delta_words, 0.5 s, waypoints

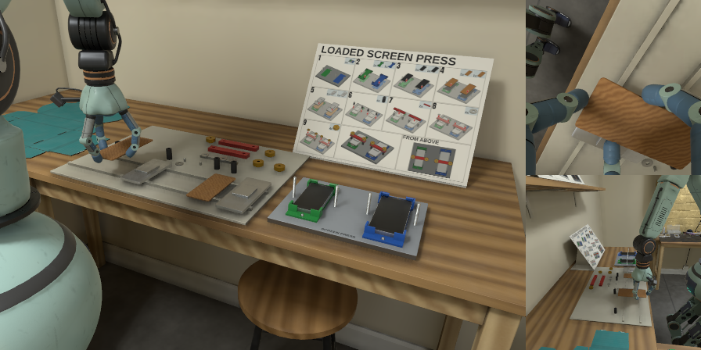R -325 356 864, 0 100 0, 41 0 91, 61, tips 0 -35 146, 35 18 147, -36 19 147. Base. Camera 424, 1 42 91, 100 -3 0

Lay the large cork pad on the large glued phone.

R right 181 up 36 near 66 close 15t500502500i492499498m508498499
